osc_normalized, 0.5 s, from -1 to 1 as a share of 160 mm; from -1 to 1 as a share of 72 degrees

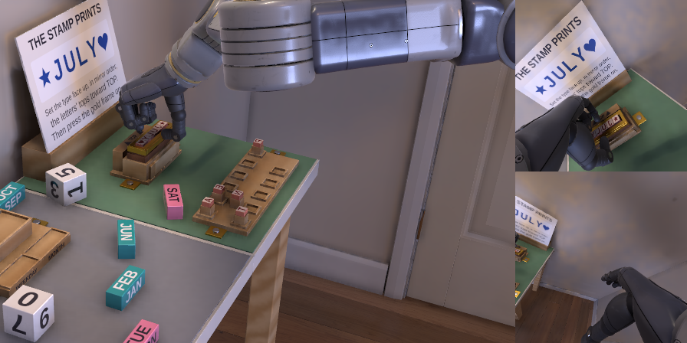R 442 -100 1151, 0 0 -100, 100 0 0, 96, tips 15 -12 123, 21 106 124, 4 106 125, -13 107 122, -28 104 102. L 562 271 850, 0 -2 -100, -97 -26 0, 18, tips 17 -24 107, 17 -68 107, 6 -45 62, -10 -42 56, -22 -42 51. Camera -199 1134 1451, 48 -73 -49, -81 -59 9

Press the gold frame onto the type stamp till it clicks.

[0.000, 0.000, 0.000, 0.000, 0.000, 0.000, -1.00, 0.000, 0.000, 0.000, 0.000, 0.000, 0.000, 0.000, 0.000, 0.000, 0.000, 0.000, 0.000, 0.000, 0.000, 0.000, 0.005, -0.002, 0.020, 0.006, 0.003, 0.003, 0.62, -0.006, 0.003, -0.006, 0.000, -0.006, 0.003, 0.000, 0.010, 0.056, 0.001, 0.004, 0.037, 0.003, 0.019, 0.049]
